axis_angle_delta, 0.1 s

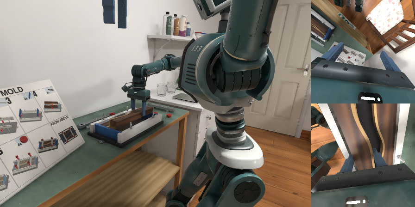R 340 -244 925, 0 1 -100, 87 -50 -1, 53. L 332 252 1308, 0 0 -100, 0 100 0, 110. Base. Camera 223 721 1262, 3 -96 -28, -100 -4 4

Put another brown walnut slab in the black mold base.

right position: 0.0 -0.3 0.1; rotation: -0.35 0.94 0.01 0.5; gripper: 4.3
left position: 0.0 0.0 0.0
base: 0.0 0.0 0.0
